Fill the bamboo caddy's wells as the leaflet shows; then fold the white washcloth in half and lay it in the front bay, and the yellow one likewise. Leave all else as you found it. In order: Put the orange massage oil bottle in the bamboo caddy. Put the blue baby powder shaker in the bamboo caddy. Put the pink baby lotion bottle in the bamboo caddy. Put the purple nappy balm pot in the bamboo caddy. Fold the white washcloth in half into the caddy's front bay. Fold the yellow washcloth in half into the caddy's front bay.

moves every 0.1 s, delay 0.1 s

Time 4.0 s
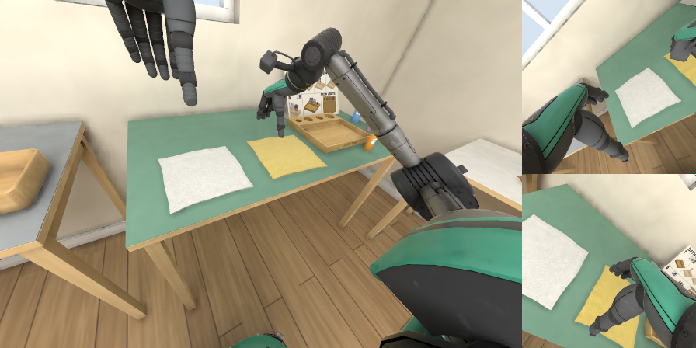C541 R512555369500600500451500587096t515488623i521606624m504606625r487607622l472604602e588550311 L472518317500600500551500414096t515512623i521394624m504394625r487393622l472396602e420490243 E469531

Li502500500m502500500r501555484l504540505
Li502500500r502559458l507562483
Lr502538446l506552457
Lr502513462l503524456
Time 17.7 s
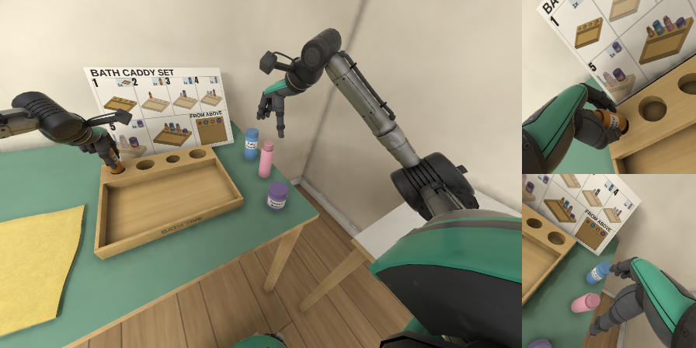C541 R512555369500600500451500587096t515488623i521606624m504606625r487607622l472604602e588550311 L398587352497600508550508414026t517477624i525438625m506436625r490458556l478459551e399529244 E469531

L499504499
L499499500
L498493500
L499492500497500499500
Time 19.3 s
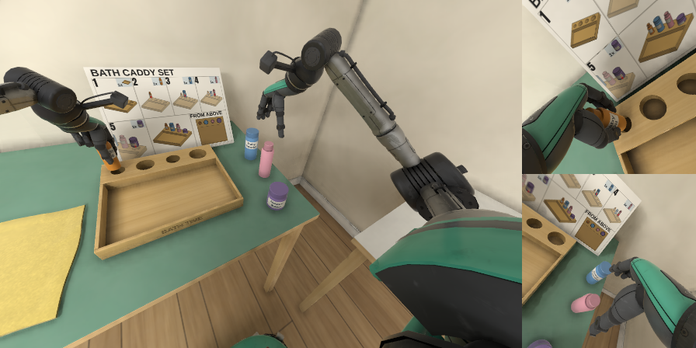C541 R512555369500600500451500587096t515488623i521606624m504606625r487607622l472604602e588550311 L398584352504600493550492414026t516476624i524436626m506434626r490457556l478458551e405528249 E469531

L502500499502500499500
L504503498503500499500
L503508498t502478494
L501512499
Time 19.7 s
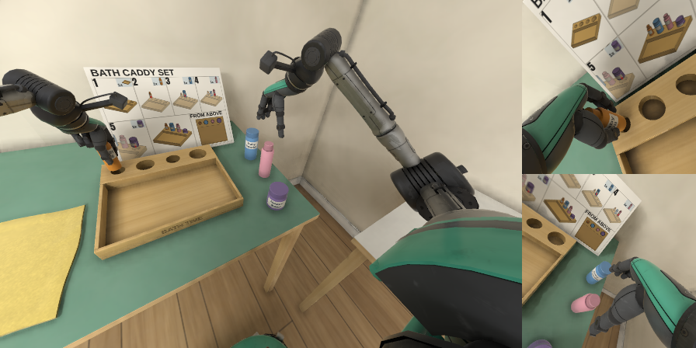C541 R512555369500600500451500587096t515488623i521606624m504606625r487607622l472604602e588550311 L399584352505600495550493414026t514476624i524437626m507434626r490457556l478458551e404528248 E469531

L501514500e501502501
L501514500
L500513500t503478494m499513495
L500512499
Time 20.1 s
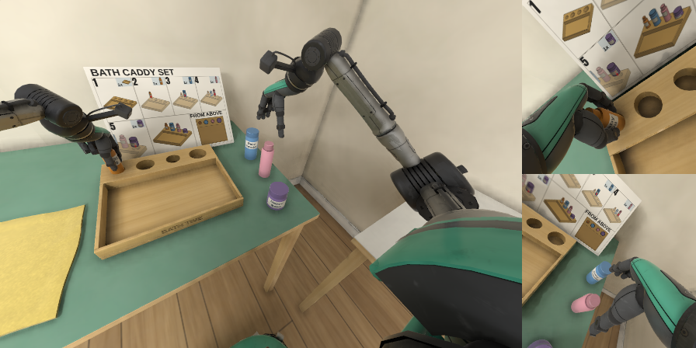C541 R512555369500600500451500587096t515488623i521606624m504606625r487607622l472604602e588550311 L399590352505600495550494414026t514476624i524437625m507434626r490457556l478458551e404530248 E469531

L500507499
L500502500
hold
hold
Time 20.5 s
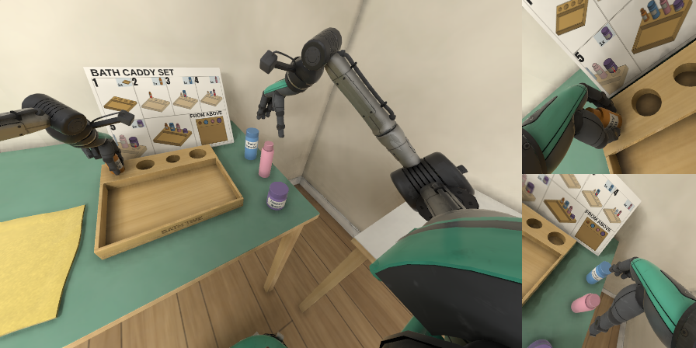C541 R512555369500600500451500587096t515488623i521606624m504606625r487607622l472604602e588550311 L399593352505600496550494414026t515476624i524437626m507434625r490457556l478458551e404532248 E469531

hold
Rr500499500
Ri501500500m501500500r500480501l501492504
Ri502500500m502500500r501448487l503463506
Ri502500500r502437457l507439486 Lt503477493
Rr502458447l506447460
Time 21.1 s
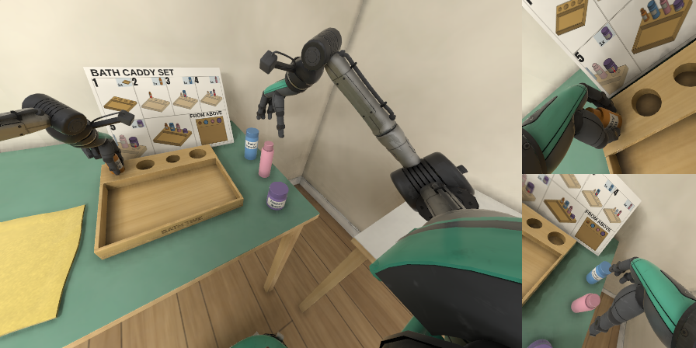C541 R512555369500600500451500587096t515488623i522605624m505606625r488582621l473591608e588550311 L399593352505600496550494414026t515476624i524437626m507434625r490457556l478458551e404532248 E469531

Rr502486461l505473456
Rr501499487l501496474
Rr500500498l500500491
R499501501t500502501i501494501m500497500r500500497l500501495 Lt502483496i498508498m500509497
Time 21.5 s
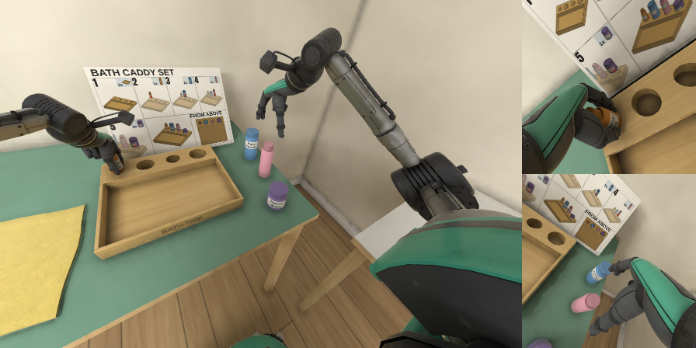C541 R512555369500600500451500587096t515488623i523606624m506606625r490540569l479538565e588550311 L399593352505600496550494414026t516476624i524437626m507434625r490457556l478458551e404532248 E469531

R497505509t500508501i501492501m500492500 Lt501494499i499503499m500503499
R493510519t500511501i500493501m500489500 L500500500t500501500i500499500m500499500
R488516531t500507501i500495500m500495500l500500499 L500499500t500501500i500499500m500499500
R484522540t500504500m500496500 L500498500t500501500i500498500m500498500
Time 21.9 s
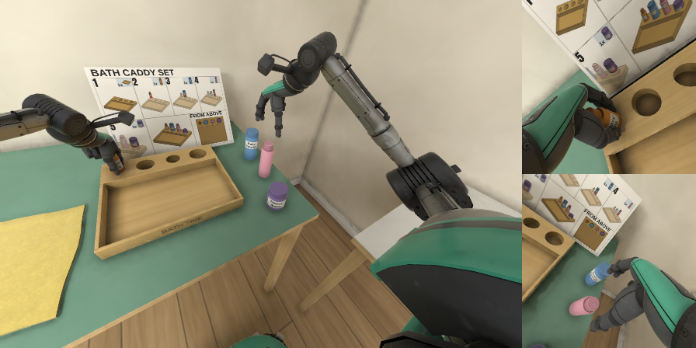C541 R510557373500600500451500587088t515495624i524598625m506599625r490540566l479539560e585551313 L399593352505600496550494414028t516478625i524436626m507434625r490457556l478458551e404532248 E469531

R483525543t500508501i500496500m500497500r500501499l500500499 L500497500t500502500i500497500m500498500
R484523542501499500500t500501500i500499500m500498500r500501500 L500494500t500505500i500493500m500493500r500501501l500501501
R487518533 L500486500t500510500i500487500m500489500r500500503l500500503
R491513523 L500478499i499487500m500489500r500501504l501501504
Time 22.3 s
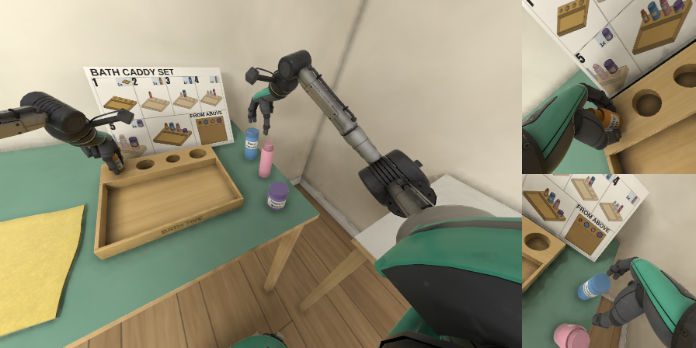C541 R503566390500600499450501586077t515502625i524594625m506594625r490540566l478539559e573554317 L399592351505600496550494414034t516480625i524432626m507430626r490457556l478458551e404531248 E469531

R496506512 L500469499t499504500i499492500m500494500r500503505l501502506
L500461499r500502506l501502504
L500459499
L500462499t500499500r500500502l500500502e503482499
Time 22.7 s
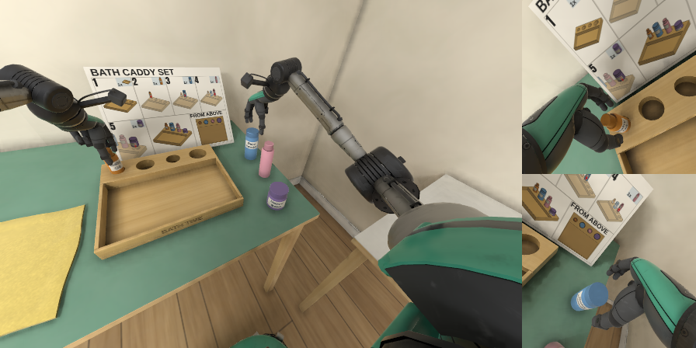C541 R501570396500600500449500586080t515499625i524594625m506595625r490541566l478539559e567554319 L399580351505600496550494414053t515488625i524420626m507420626r490460562l478460557e403526247 E469531

L500470500r500500502
R500500500 L501479500l501500501
L501490500
hold
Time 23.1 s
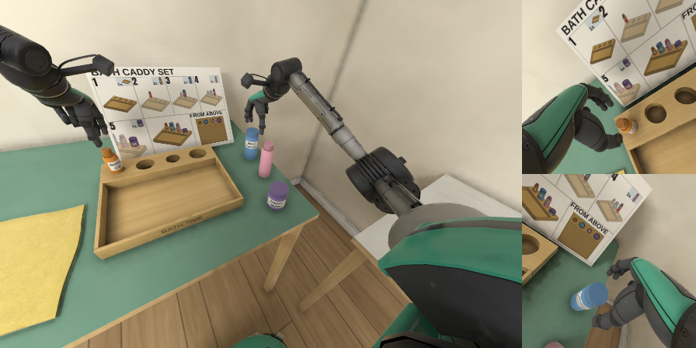C541 R501570396500600500450500586080t515499625i524594625m506595625r490541566l478539559e568554319 L399567351505600496550494414052t515487625i524420626m507420626r490460565l478460559e405520247 E469531

hold
hold
hold
R498508499t500504500i500495500m501495500
R496517499
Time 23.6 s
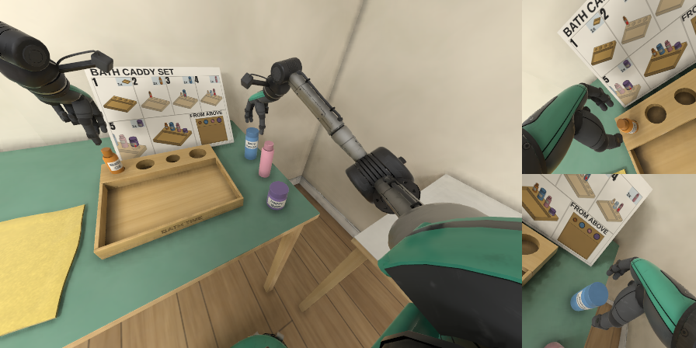C541 R501570396500600500450500586080t515499625i524594625m506594625r490541566l478539559e568554319 L399566351505600496550494414052t515487625i524420626m507420626r490460566l479460559e405520247 E469531

R497523499t500504500m500495500
R499524499t500504500i500495500m500495500
R500522499t500504500m500495500
R500518499t500504500i500495500m500495500 L500499499
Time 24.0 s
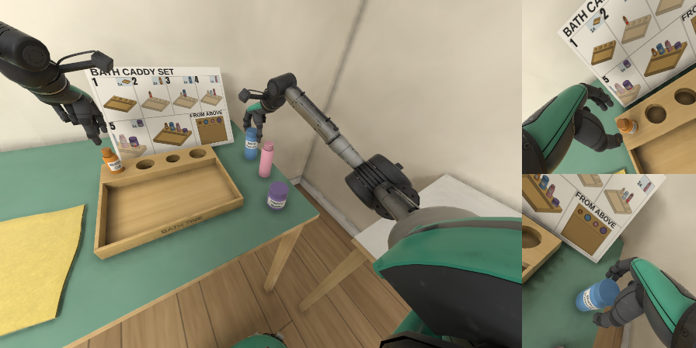C541 R500580396500600500450500586067t515505625i524587625m506588625r490541566l478539559e568558317 L399566351505600496550494414052t515487625i524420626m507420626r490460566l479460559e405520247 E469531

R500510500t500504500i500495500m500495500
Rt500504500i500495500m500495500
Rt500504500i500495500m500495500
Rt500504500i500495500m500495500
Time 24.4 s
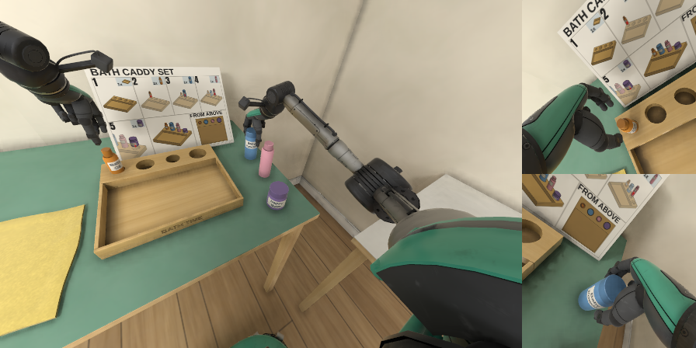C541 R500584396500600500450500586057t515509625i524581625m506581625r490541566l478539559e569559316 L399566351505600496550494414052t515487625i524420626m507420626r490460566l479460559e405520247 E469531

Rt500504500i500495500m500495500
Rt500504500i500495500m500495500
Rt500504500i500495500m500495500
Rt500504500i500501500m500495500
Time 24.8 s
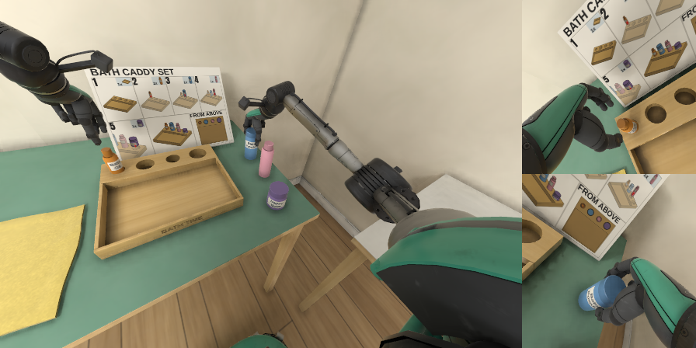C541 R500584396500600500450500586047t515514625i524576626m506575625r490541566l478539559e569559316 L399566351505600496550494414052t515487625i524420626m507420626r490460566l479460559e405520247 E469531

Rt500499500i500501500m500495500 L500499500
Rt500505499i500496499m500498499
Rt501514498i499491499m500495498r500500498l501500498
Rt501522496i499489498m500492497r500500497
Rt501523496i499489498m500490497l501500497
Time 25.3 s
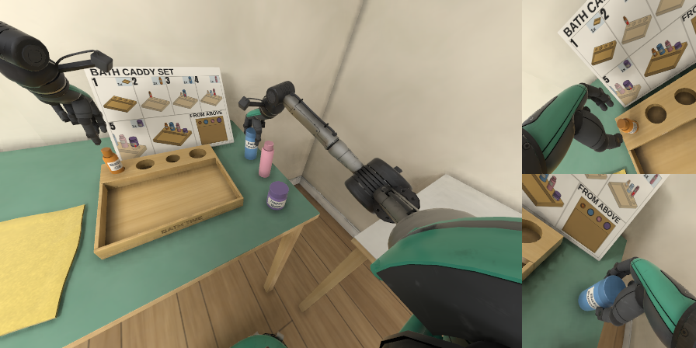C541 R500584396500600500450500586044t515515624i524575625m506573625r490541565l479539558e569559316 L399566351505600496550494414052t515487625i524420626m507420626r490460566l479460559e405520247 E469531

Rt501523496i499487498m499489497r500500497
Rr500500497l500500498
Rr500500497l500500498
R500496499t502523496r500500497l500500498 L499500495
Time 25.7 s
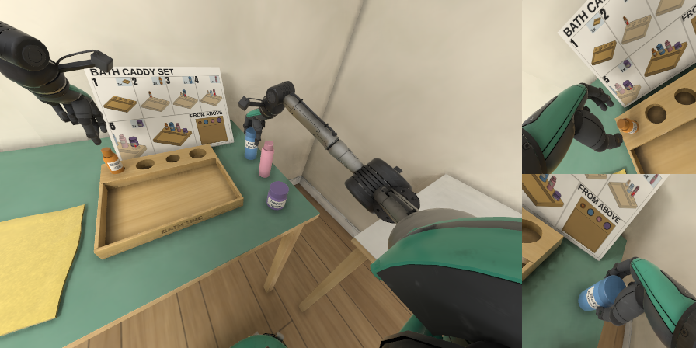C541 R500584396500600500450500586042t515516624i524574626m506572625r490540561l479539556e569559316 L399566351505600496550494414052t515487625i524420626m507420626r490460566l479460559e405520247 E469531

R500491499t502520497i498489498m500491498l500501498 L498500485501500501500
R497481499t502516497i499491498m500493498r500501497l500501498 L496499472
R494471497l500501498e495487505 L495499460501500501500
R485465493t501518497l500501498 L494500452501500501500
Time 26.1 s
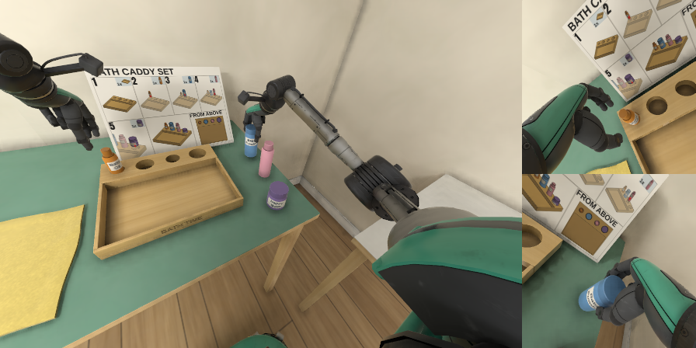C541 R499579396500600500450500586043t515515624i524574626m506572625r490541558l479540553e568558317 L398566343503600497550496414052t515487625i524420626m507420626r490460566l479460559e399519241 E469531

R473466488500498500500t501520496i499489498m500491497r499501498 L493499447501500501500e473495451
R461475484500496501500t501522496l500501499 L493500447501500501500e477497450
R454487482500495500500t502523496i498488498m500490497r499501499 L493500450501500501500
R451497481500495500500r500501499 L494501458500500501500
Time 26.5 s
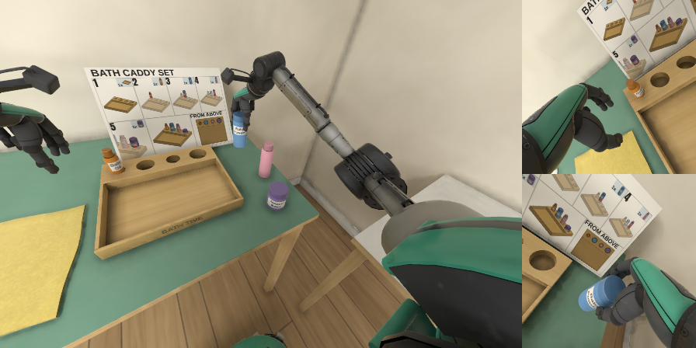C541 R486567391499600500447500584042t515515624i524574625m506572625r490542556l478542551e561553320 L395566322501600500551500414052t515487625i524420626m507420626r490460566l479460559e388517221 E469531

R449500480500496500500 L496499469500500501500
R450502480500496500500 L498499481
R450502480500496501500 L499500491
R450503480500495501500 L500500498
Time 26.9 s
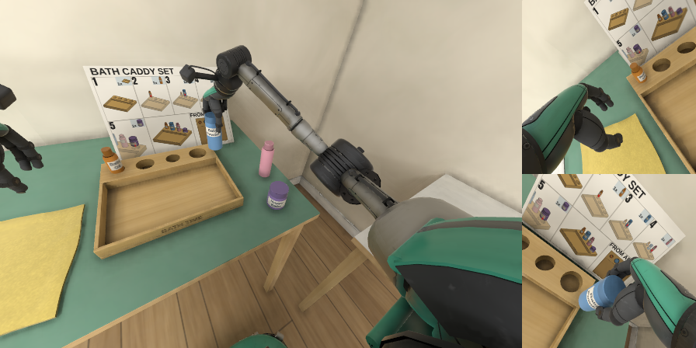C541 R465567382500600500441500581042t515516624i524574626m506572625r490543556l478542551e547553321 L394566310500600501551501414052t515487625i524420626m507420626r490460566l479460559e383519207 E469531

R450504480500495500500e467494496
R450502480500496500500e466491494
R450501479500496501500
R450502479500495501500
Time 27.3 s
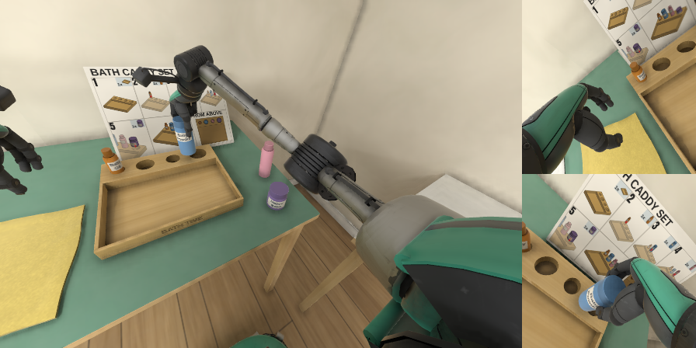C541 R443568374500600499436500577042t515516624i524574626m506572625r490543556l478542551e533551319 L394566310500600500551500414052t515487625i524420626m507420626r490460566l479460559e383519207 E469531

R450503480501496500500
R454502481501496500500
R460502483500496501500t500523496
R469501487500497501500
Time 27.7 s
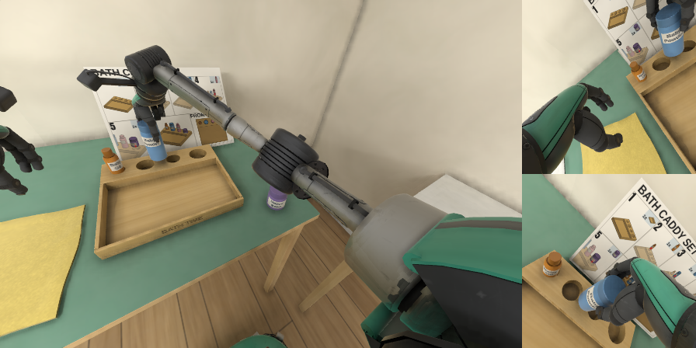C541 R423570365500600500431500572042t516516624i524574626m506572625r490543556l478542551e516547314 L394566310500600500551500414052t515487625i524420626m507420626r490460566l479460559e384519207 E469531

R477500491
R486500495501499500500
hold
hold
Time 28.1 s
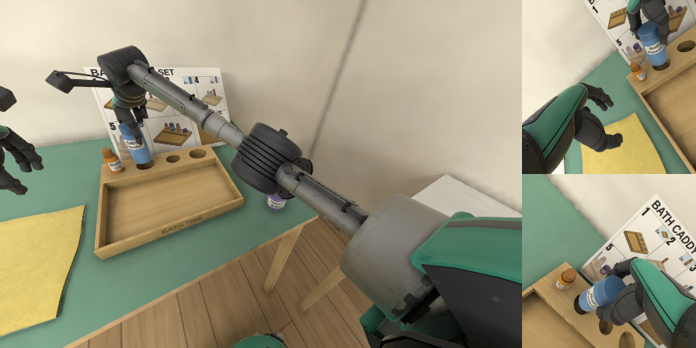C541 R414570362500600500429500571042t514516624i524574626m506572625r490543556l478542551e507542309 L394566310500600500551500414052t515487625i524420626m507420626r490460566l479460559e383519207 E469531

R501499500
hold
R502501499499500501500
R504503498498500503500
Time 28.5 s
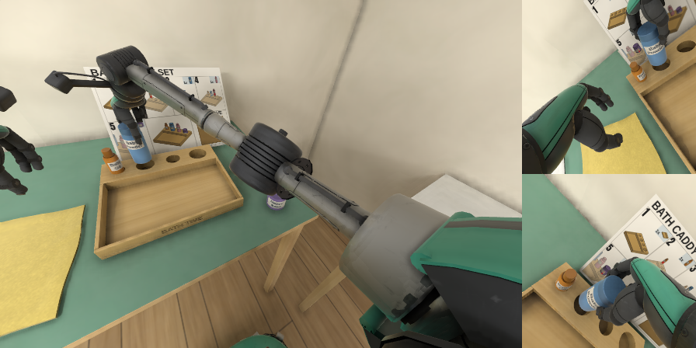C541 R414570362500600500429500571042t514516624i524574626m506572625r490543556l478542551e506542309 L394566310500600500551500414052t515487625i524420626m507420626r490460566l479460559e383519207 E469531

R506507498498500503500
R505511499
R502514499499500501500
R501515499
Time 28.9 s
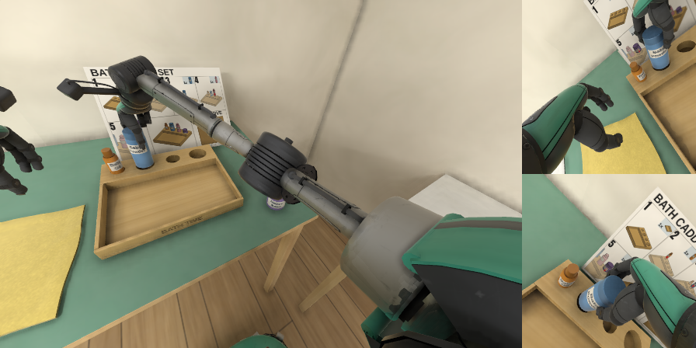C541 R416574361497600498429499571042t514516624i524574626m506572625r490543556l478542551e510547310 L394566310500600500551500414052t515487625i524420626m507420626r490460566l479460559e383519207 E469531

R500514499
R500514499
R500511499
Rt502523495
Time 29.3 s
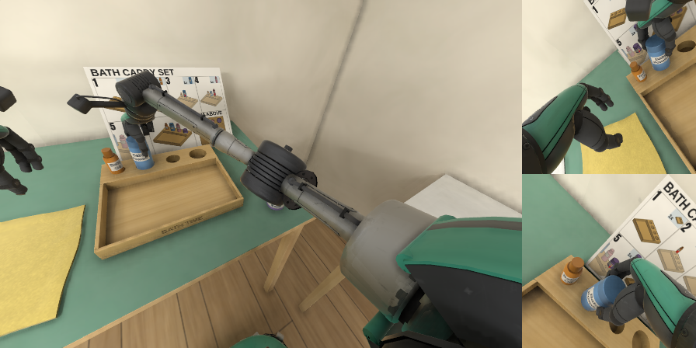C541 R416581361496600497429499571042t514516624i524574626m506572625r490543556l478542551e511551310 L394566310500600500551500414052t515487625i524420626m507420626r490460566l479460559e383519207 E469531

hold
hold
Rt502517497i499490498m500492498
Rt500506499i500497499m500497499
R501499500t500499500i500501500m500501500
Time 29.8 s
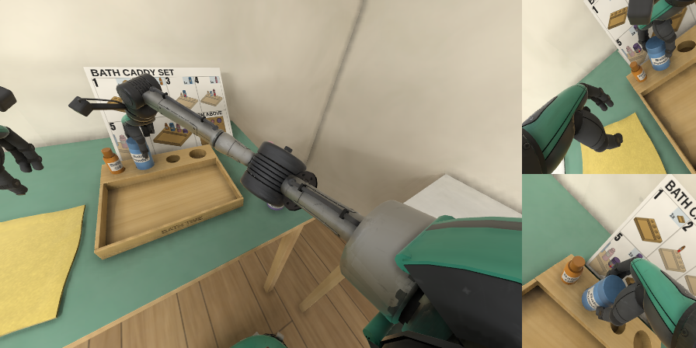C541 R416581361496600497429499571043t515515624i524574626m506572625r490543556l478542551e511551310 L394566310500600500551500414052t515487625i524420626m507420626r490460566l479460559e383519207 E469531

R501498500
R500496500t500499500i500502500m500502500
R500493500t500498500i500502500m500502500
R500484500t500495500i500506500m500507500r500499501l500499501
R503476501t500491500i500510500m500513500r500497503
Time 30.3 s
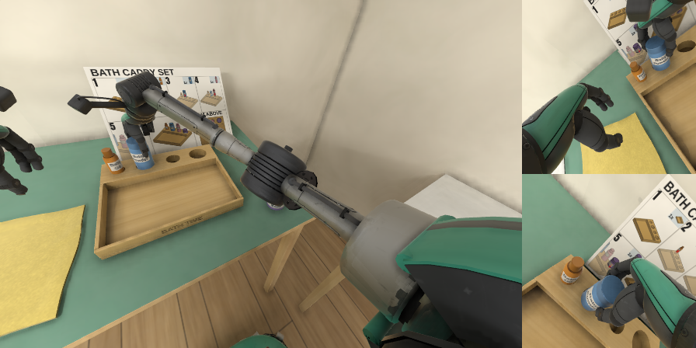C541 R416580361496600497429499571048t515513624i524577626m506574625r490543556l478542551e511551310 L394566310500600500551500414052t515487625i524420626m507420626r490460566l479460559e383519207 E469531

R514470505500502500500t500490500i500512500m500514500r500498506l501498505e510488509
R528471510500505499500t500494500r500499504l501499504
R540480514500507499500r500500503
R547492516500508499500r500501504l500499504
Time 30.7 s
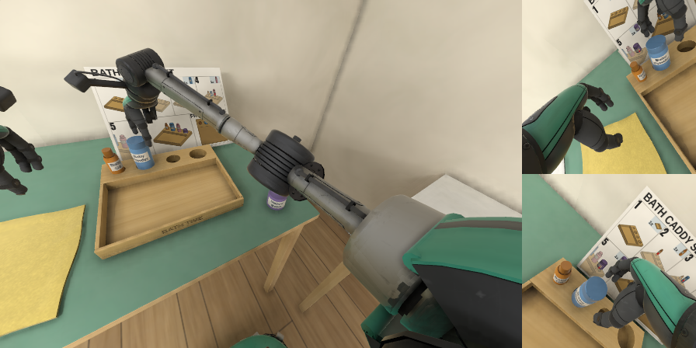C541 R422569363497600498432499573071t515503624i524589626m506589626r490540561l479540555e515547314 L394566310500600500551500414052t515487625i524420626m507420626r490460566l479460559e384519207 E469531

R551498518500509499500l500499504
R551498517500509499500
R551499514500509499500r500500502
R552499512500509499500e540507507
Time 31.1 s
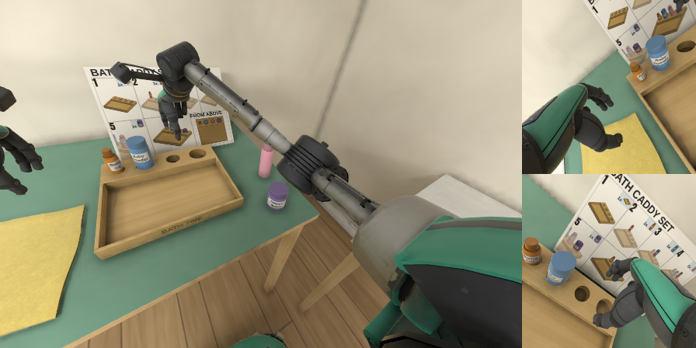C541 R442566370497600499441499581072t515503624i524590626m506590625r490541565l478539559e530552319 L394566310500600500551500414052t515487625i524420626m507420626r490460566l479460559e383519207 E469531

R553499509500508499500r500499501
R554499506500508498500
R554499502499507498500
R554498500499507499500
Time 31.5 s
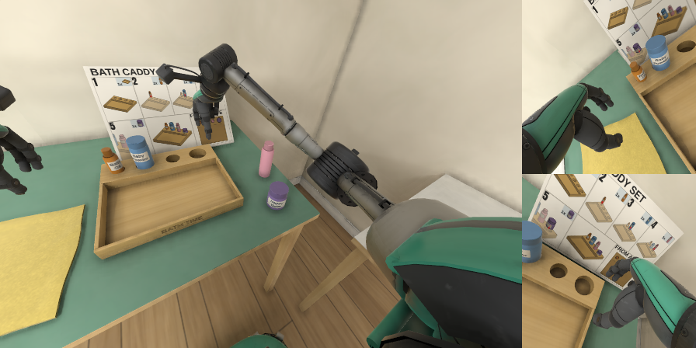C541 R465566374498600500452499588072t515503624i524590626m506590625r490540566l478539559e548555321 L394566310500600500551500414052t515487625i524420626m507420626r490460566l479460559e383519207 E469531

R553498498500507499500
R553499495500507499500
R553499494500507499500
R553499494500507499500e545495487
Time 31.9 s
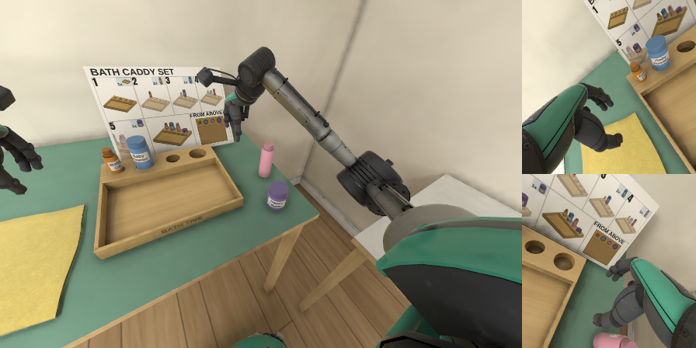C541 R487565374499600500461499592072t515503624i524590626m506590625r490540566l478539559e566557318 L394566310500600500551500414052t515487625i524420626m507420626r490460566l479460559e383519207 E469531

R551499494499507499500e543491485
R547499495499506499500
R536498496500505499500
R524499497
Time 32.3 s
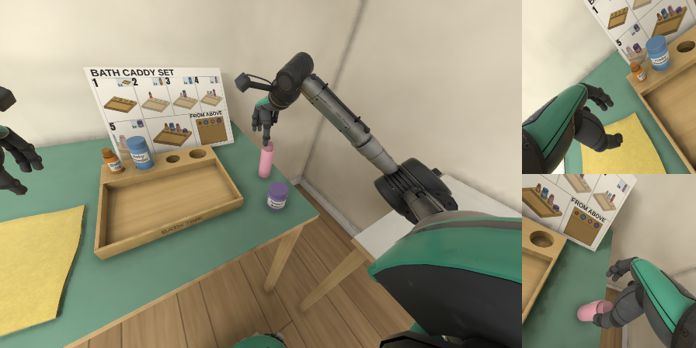C541 R508565372499600501471499596072t515503624i524590626m506590625r490540566l478539559e584555312 L394566310500600500551500414052t515487625i524420626m507420626r490460566l479460559e383519207 E469531

R512499499499502499500
R504500499
hold
hold
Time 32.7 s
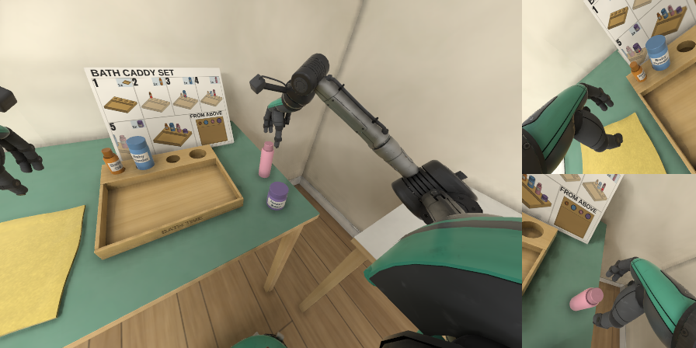C541 R515565371500600500474500597072t515503624i524590626m506590625r490540566l478539559e590553309 L394566310500600500551500414052t515487625i524420626m507420626r490460566l479460559e383519207 E469531

R499510499500499500500t500503500i500499500m500497500
R497521499t500505500i500496500m500495500
R497528499
R499529500t500505500i500497500m500495500
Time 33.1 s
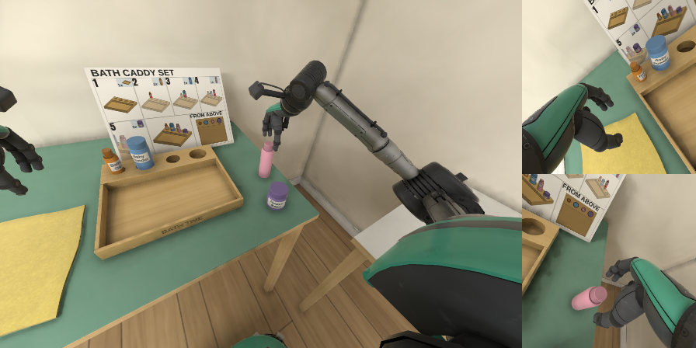C541 R514570371500600500473500596068t515505624i524589626m506587626r490540566l478539559e590554308 L394566311500600500551500414052t515487625i524420626m507420626r490460566l479460559e383519207 E469531

R500528500t500504500i500496500m500495500
R500523499t500504500m500495500
R500513499t500504500i500496500m500495500
Rt500504500i500496500m500495500
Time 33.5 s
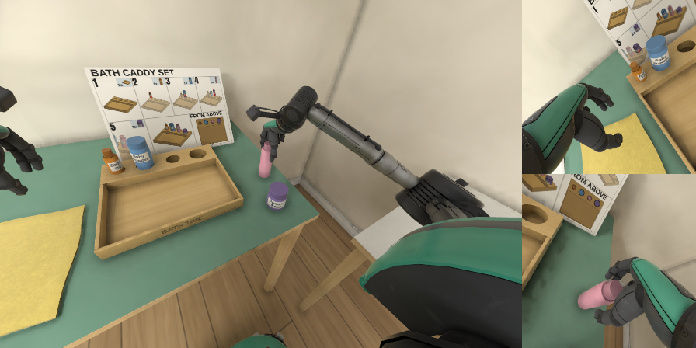C541 R514581371500600500473500596057t515510624i524584626m506581626r490540566l478539559e592556306 L394566310500600500551500414052t515487625i524420626m507420626r490460566l479460559e383519207 E469531

Rt500504500i500495500m500495500
Rt500504500i500495500m500495500
Rt500504500i500495500m500495500
Rt500504500i500494500m500495500
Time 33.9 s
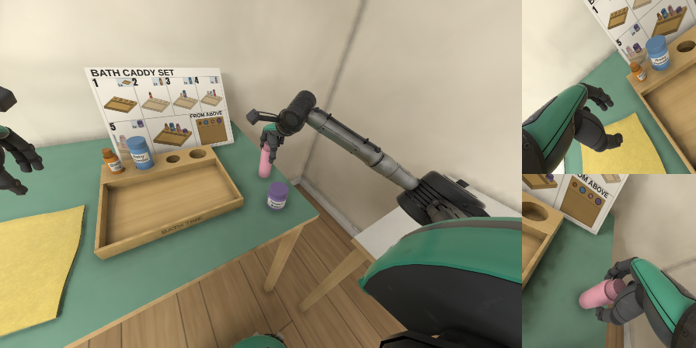C541 R514582370500600500473500596047t515515624i524579626m506575626r490540566l478539559e593557305 L394566310500600500551500414052t515487625i524420626m507420626r490460566l479460559e383519207 E469531

Rt500504500i500494500m500495500
Rt500504500i500494500m501495500
Rt500504500i500494500m501497500
Rt500504499i500497499m500498499
